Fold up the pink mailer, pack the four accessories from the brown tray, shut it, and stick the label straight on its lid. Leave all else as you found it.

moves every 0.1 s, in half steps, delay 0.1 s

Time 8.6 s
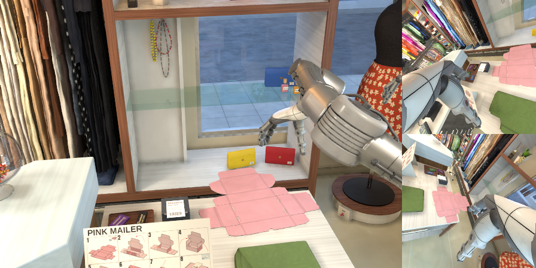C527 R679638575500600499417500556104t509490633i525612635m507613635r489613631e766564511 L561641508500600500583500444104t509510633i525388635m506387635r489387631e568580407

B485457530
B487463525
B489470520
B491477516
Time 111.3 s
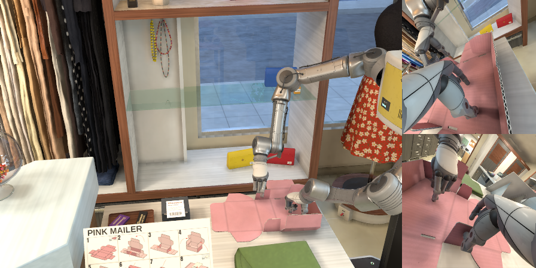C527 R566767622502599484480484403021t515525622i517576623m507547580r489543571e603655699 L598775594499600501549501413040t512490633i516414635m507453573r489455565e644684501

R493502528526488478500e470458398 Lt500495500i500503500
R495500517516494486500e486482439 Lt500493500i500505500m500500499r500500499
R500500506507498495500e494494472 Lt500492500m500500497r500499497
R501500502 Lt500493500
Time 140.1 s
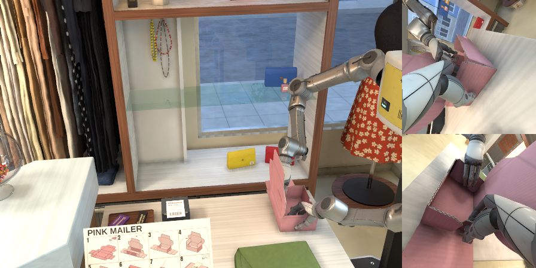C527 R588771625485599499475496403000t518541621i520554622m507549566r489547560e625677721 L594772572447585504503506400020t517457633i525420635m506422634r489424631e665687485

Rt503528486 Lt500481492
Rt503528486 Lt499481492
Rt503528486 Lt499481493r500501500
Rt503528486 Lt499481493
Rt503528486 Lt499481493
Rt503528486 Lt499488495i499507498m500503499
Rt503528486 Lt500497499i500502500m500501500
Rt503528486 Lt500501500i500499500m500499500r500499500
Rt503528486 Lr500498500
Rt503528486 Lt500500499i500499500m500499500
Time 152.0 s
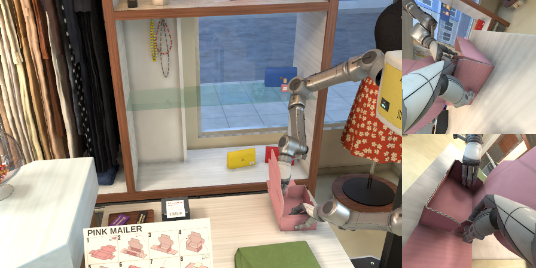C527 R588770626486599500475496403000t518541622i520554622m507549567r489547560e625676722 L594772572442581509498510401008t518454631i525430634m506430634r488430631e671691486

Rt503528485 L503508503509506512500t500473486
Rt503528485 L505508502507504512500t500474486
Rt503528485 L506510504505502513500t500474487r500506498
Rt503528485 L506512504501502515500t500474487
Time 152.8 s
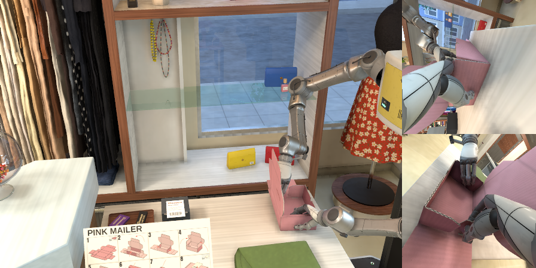C527 R589770626486599500475496403000t518541622i520554622m507549567r489547560e625676722 L594772572433572515493515401004t518453631i525434633m507433633r489431631e681699488

Rt503528485 Lt503471484r500504499
Rt503528485 Lt503471484
Rt503528485 Lt503471484r500503499
Rt503528485 Lt503471484
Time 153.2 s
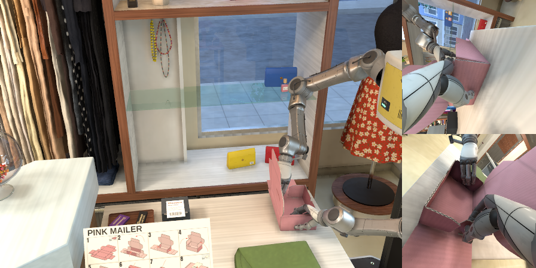C527 R589770626486599500475496403000t518541622i520554622m507549567r489547560e625676722 L594772572433573515494515401004t518453631i524434633m507432633r488431631e681699488

Rt503528485 Lt503471484
Rt503528485 L505520502501506521500t503471484
Rt503528485 L505520502500506523500t503471484
Rt503528485 L505522502501504525500t503471484
Rt503528485 L507524502501506527500t503471484
Rt503528485 L507524502499506528500t503471484
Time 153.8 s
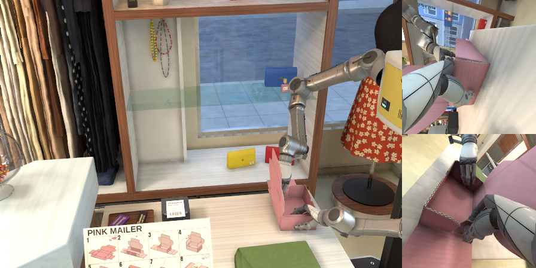C527 R589769626486599500475496403000t518541622i520554622m507549567r489547560e625676722 L594772572432572514494514401004t518453631i524434633m507432633r489431631e682700489

Rt503528485 L505526502500506530500t503471484
Rt503528485 Lt503471484
Rt503528485 Lt503471484
Rt503528485 L506526504t503471484r500504499
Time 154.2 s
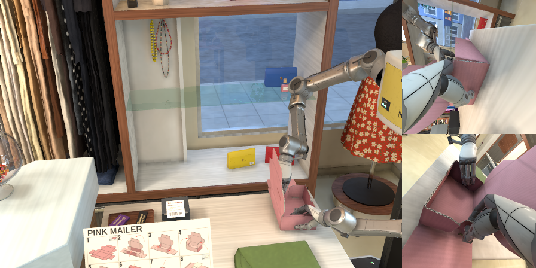C527 R589769626486599499475496403000t518541622i520554622m507549567r489547560e625676722 L594772572430570514495514401004t518453631i524434633m507432633r489431631e684701489

Rt503528485 Lt503471484
Rt503528485 Lt503471484
Rt503528485 Lt503471484r500503499
R499500498500500500500t503528485 Lt503471484r500502499
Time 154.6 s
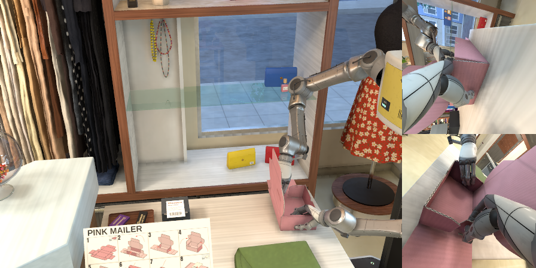C527 R589769626486599499475496403000t518541622i520554622m507549567r489547560e625676722 L594772572430570514495514401004t518453631i524433633m507432633r489431631e684701489

Rt503528485 Lt503471484
Rt503528485 Lt503471484r500503499
R499500498t503528485 Lt503471484r500504499
Rt503528485 Lt503471484
Rt501515494i502487492 Lt503471484
Rt500499500i500499500 Lt503471484r500503499
Ri500501500 Lt503471484
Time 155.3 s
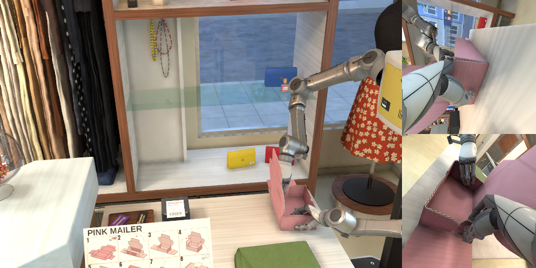C527 R589769626486599500475496403000t518541622i521554623m507549567r489547560e625676722 L594772572430570514495514401004t518453631i524433633m507432633r489431631e684701489

Rt500499500 Lt503471484
Ri500501500 Lt503472484
Rt500499500i500501500 Lt503472484
Rt499496500i499505500m500500501 Lt503472484r500504499
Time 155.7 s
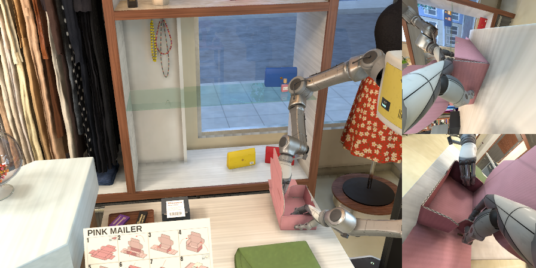C527 R589769626486599499475496403000t518538622i520556623m507549567r489547560e625676722 L594772572430570514494514401004t518452630i524433633m507431634r489430631e684701489

Rt499491500i498512500m500500503r500498505 Lt503472484
Rt498487500i498514501m500499508 Lt503472484
Rt498488500i498514501m500498513 Lt503472484
Rt499493500i499509500m499499510r500497506 Lt503472484
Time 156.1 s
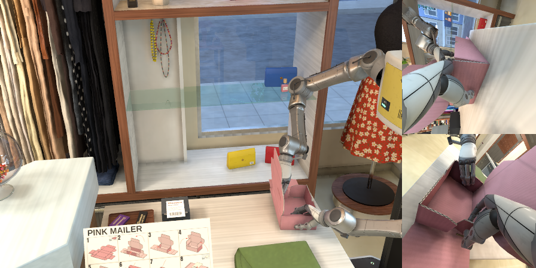C527 R589769626486599499475496403015t516528622i518569623m507548570r489545564e625676722 L594772572430570515494514401004t518452630i524433633m507431634r489430631e684701489

Rt500498500i499505500m499500509r500497507 Lt503472484
Rt500501500m499501510r500498507 Lt503472484
Rt500502500m500501511r500501506 Lt503472484
Rm500502512r500502505 Lt503472484
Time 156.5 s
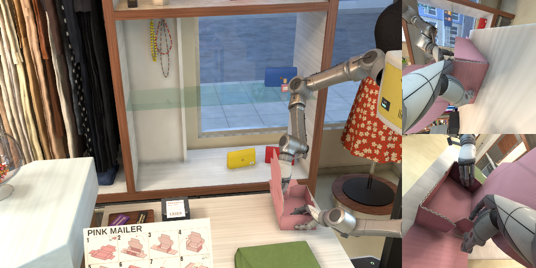C527 R589768626486599499475495403021t515524622i517576624m506546577r489542572e625676722 L594772572431571514494514401004t519452630i524433633m507431634r489429631e684701489

Rm500502512r500502504 Lt503472484
R501498497 Lt503472484
R499474498 Lt503472484
R499454498m500502507 Lt503472484
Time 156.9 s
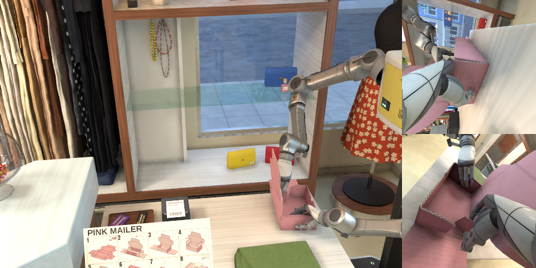C527 R589767626486599499475496403020t516525622i517576624m507547586r489543576e625675723 L594772572431570514494514401004t519452630i524433633m507431634r489429631e683701489

R501438502499500498500m500501501r500501500 Lt503472484r500504499
R509442524498506494500m500502496 Lt503473484
R522456554494514489500m500501494r500501499 Lt503471484i498517494m499510497r500506498
R526476578489520487500m500501495r500500496 Lt503471484
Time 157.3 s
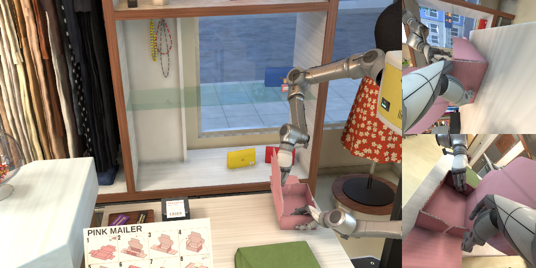C527 R590755630488599499472495404021t516525622i517576624m507549586r489544576e624667727 L594772572430569516492515401003t519451630i524432634m507431634r489430631e684701489

R524492591489522487500m500499497r500499496 Lt503471484
R516506592488522491500m500499498 Lt503471483
R505520590489520498500 Lt503471483
R496534589488520502500m500499499 Lt503471483
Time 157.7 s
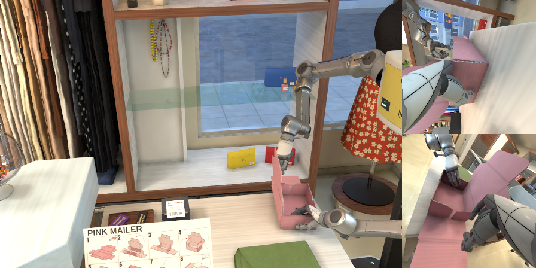C527 R594754649495599491456490411021t516525622i517576624m507549582r489544572e639663742 L594772572429569516492515401003t519451630i524432634m507431634r489430631e684701489

R490542584489518504500m500499499 Lt503471483
R490554572491516505500m500499499 Lt503471483
R494572547495510504500m500499499 Lt503471483
R498566524497506503500 Lt503471483
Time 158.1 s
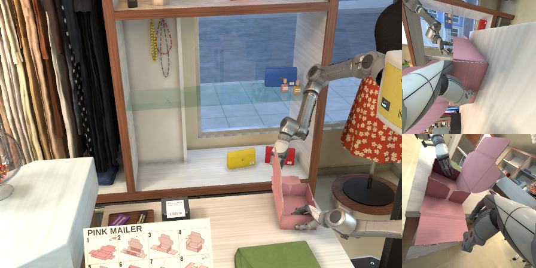C527 R592764666491598484446482418020t516525622i517576624m507548581r489543572e655670749 L594772572429569516492515401003t519451630i524432634m507431634r489430631e684701489

R500532506 Lt503471483
Lt503471483
Lt503471483
Lt503471483
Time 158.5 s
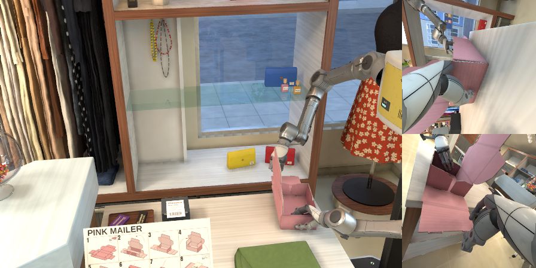C527 R592771668490598484445480419020t516525622i517576624m507547580r489543572e660677748 L594772572429569516492515401003t519451630i524432634m507431635r489430631e684701489

Lt503471483
Lt503471483
R499500496 Lt503471483
Lt503471483
Lt503471483
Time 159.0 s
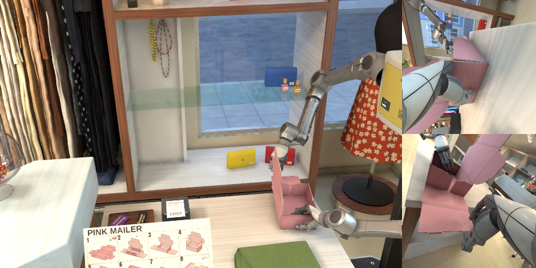C527 R592771668489598484445481419020t516525622i517576624m507547580r489543572e660677748 L594772572430569516492515401003t519451630i524432634m507431635r489430631e684701489

Lt503471483
Lt503471483
Lt503471483
L503522501495502521500t503471483
L503520503490500520500t503471483
L502518506490500520500t503471483
L501516504492502518500t503471483
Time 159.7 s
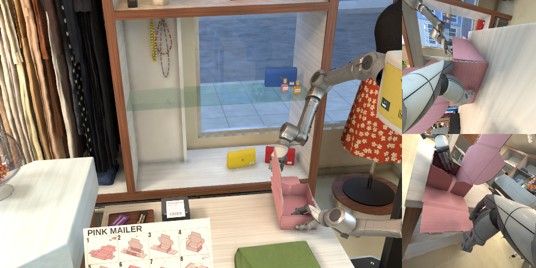C527 R592771668489598484445481419020t516525622i517576624m507547580r489543572e660677747 L594772572430570514492512401003t519451630i524432634m506431634r489430631e683700489

L503516503t503471483
Lt503471483
Lt503471483
L503518501t503471483
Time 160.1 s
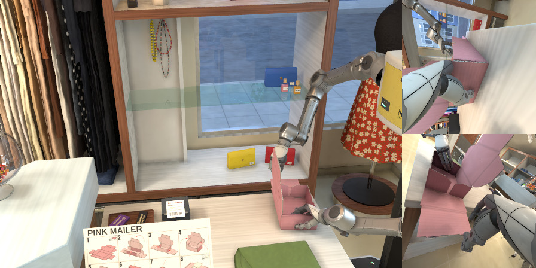C527 R592771668489598484445481419020t516525622i517576624m507547580r489543572e660677748 L594772573430570512491508401003t519451630i524432634m506431634r489430631e681699488

R504502499 Lt503471483
R520524503500506500500 Lt503471483
R534542505503510501500 Lt503471483
R527538499503508501500 Lt503471483
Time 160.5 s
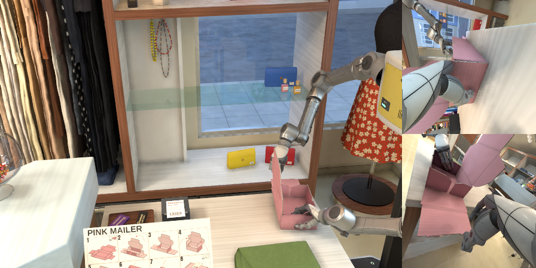C527 R593773668489598484443481420020t516525622i517576624m507547580r489543572e663679747 L594772573430570512491509401003t519451630i524432634m506431634r489430631e681699488

R511524490 Lt503471483
R500512483500500500500 Lt503471483
R500504481 Lt503471483
R500498483 Lt503471483
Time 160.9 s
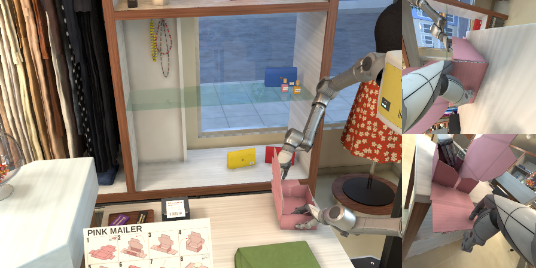C527 R597779667488598485441481422020t516525622i517576624m507547580r489543572e668686745 L594772573430570512491508401003t519451630i524432634m506431634r489430631e681699488

R501494485 Lt503471483
R500490489 Lt503471483
R501488491 Lt503471483
R501486491502500499500 Lt503471483
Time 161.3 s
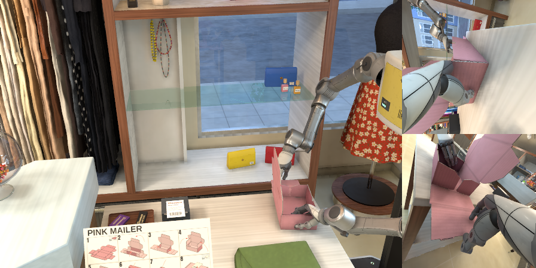C527 R597778665488598485441481422023t515523623i517576624m507547580r489543572e667686744 L594772573430570512491508401003t519451630i524432634m506431634r489430631e681699488

R501484491503498497500t501504499 Lt503471483
R500480489503496497500t501506499 Lt503471483
R502476487503494497500t501507499 Lt503471483
R503472484503490497500t501508499 Lt503471483
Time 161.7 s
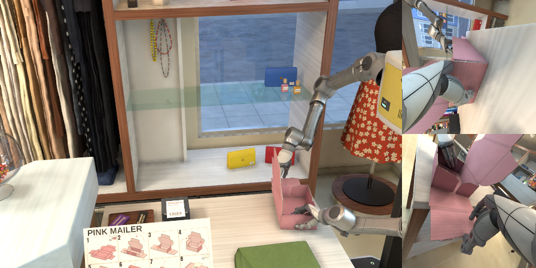C527 R596775664490599487442484420025t515521623i517576624m507547580r489543572e664683745 L594772573430570512491508401003t519451630i524432634m506431634r489430631e681699488

R504470482500484500500t502509498 Lt503471483
R504468477496480501500t502510498 Lt503471483
R506466470492476503500t502511498 Lt503471483
R507466466490474502500t502511498 Lt503471483
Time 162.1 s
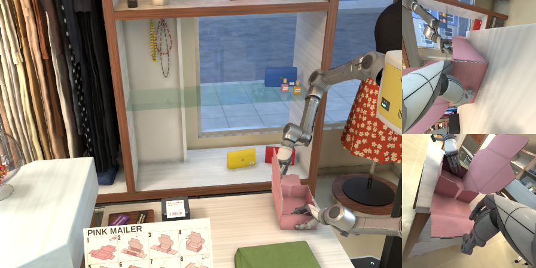C527 R597769661491599487451484414024t515521622i517576624m507547580r489543572e656675747 L594772573430570512491508401003t519451630i524432634m506431634r489430631e681699488

R505468462490474502500t502512498 Lt503471483
R505472456492474501500 Lt503471483
R504478452492474501500 Lt503471483
R503488454496474499500 Lt503471483
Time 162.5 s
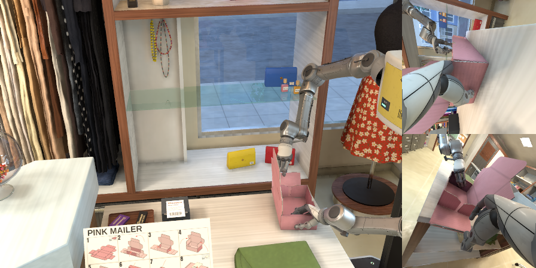C527 R598762654492598479469478407017t516528621i517576624m507547580r489543572e646667746 L594772573430571512492508401003t519451630i524432634m506431635r489430631e681699488

R502498459500476500500t500502501 Lt503471483
R502508476510482503500t500500501 Lt503471483
R504516494517490507500t500499501 Lt503471483
R508514510522498513500t500498501 Lt503471483
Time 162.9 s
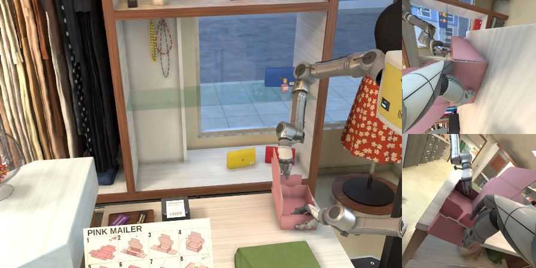C527 R598761647495598479485479403014t517531621i517576624m507547580r489543572e635662740 L594772573430571512492508401003t519451630i524432634m506431634r489430631e681699488

R509508518524502519500t499497501 Lt503471483
R507504512516502514500t499497501 Lt503471483
R503500503t500497500 Lt503471483
Rt500498500 Lt503471483
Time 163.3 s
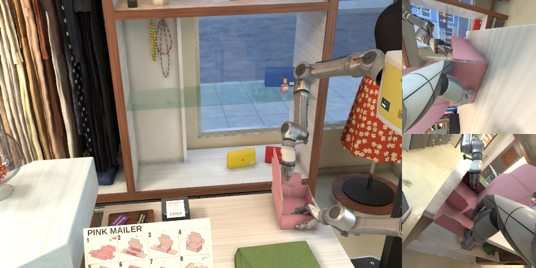C527 R599763650484599494487492401018t516527622i517576624m507547580r489543572e636663741 L594772573430570512491508401003t519451630i524432634m506431634r489430631e681699488

Lt503471483
Lt503471483
Ri500498500 Lt503471483
Ri500495500 Lt503471483
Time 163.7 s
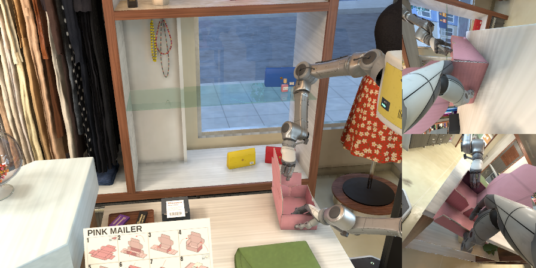C527 R599763650484599494487492401021t515525622i517576624m507547580r489543572e636663741 L594772573430570512491508401003t519451630i524432634m506431634r489430631e681699488

Ri501495500 Lt503471483
Ri501495500 Lt503471483
Ri500495500 Lt503471483
Ri500495500 Lt503471483
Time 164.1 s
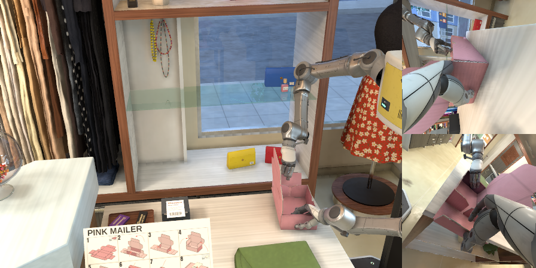C527 R599763650484599494487492401018t515524622i518570624m507547580r489543572e636663741 L594772573430570512491508401003t519451630i524432634m506431634r489430631e681699488

Ri500495500 Lt503471483
Ri501495500 Lt503471483
Ri501495500 Lt503471483
Ri501495500 Lt503471483
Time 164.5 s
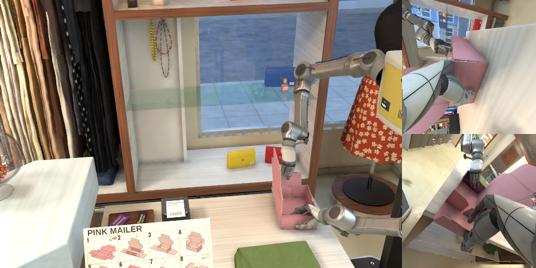C527 R599763650484599494487492401015t515524622i519564624m507547580r489543572e636663741 L594772573430570512491508401003t519451630i524432634m506431634r489430631e681699488

Ri500495500 Lt503471483
Ri500495500 Lt503471483
Ri500495500 Lt503471483
Rt500503499i500498498r500500499 Lt503471483
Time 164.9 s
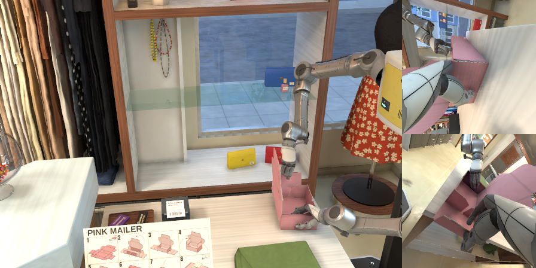C527 R599763650484599494487492401012t515524622i519559624m507547580r489543572e636663741 L594772573430570512491508401003t519451630i524432634m506431634r489430631e681699488

Rt501507499i501496497m500500498r500500498 Lt503471483
Rt501511498i502493495m500500496r500500497 Lt503471483
Rt501512497i502492495r500500497 Lt503471483
Rt501511498i501492497m500500497r500500497 Lt503471483
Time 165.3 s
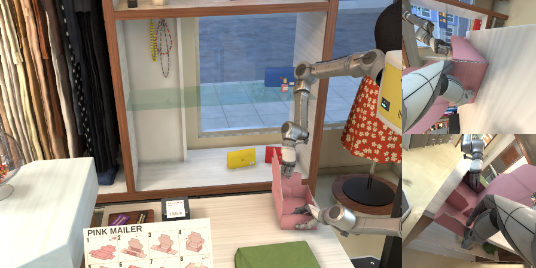C527 R599763650484599494487492401002t517531621i521552620m507547577r489543569e636663741 L594772573430570512491508401003t519451630i524432634m506431635r489430631e681699488

Rt500508498m500500497r500500497 Lt503471483
Rt500507499i501495499m500500497r500500497 Lt503471483
Rt500510498i501493497m500500497r500501497 Lt503471483
Rt501510498m500500497r500501497 Lt503471483
